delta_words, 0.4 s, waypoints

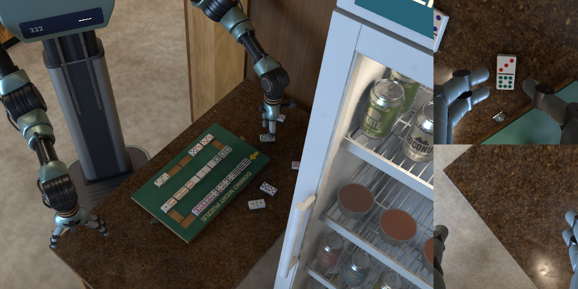R -395 1287 698, 0 100 0, 95 0 32, 126, tips 0 -75 146, 12 74 147, -12 74 147. L 181 1344 1149, 0 100 0, 7 0 -100, 37, tips 0 28 145, 12 -26 146, -12 -26 146. Base. Camera 1398, 0 78 63, 100 0 0

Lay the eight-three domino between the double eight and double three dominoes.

R right 0 tipaway 0i500500500m500500500 L left 3 down 32 near 1 tipaway 0 close 7t500495500i500503500m500504500 B500500500
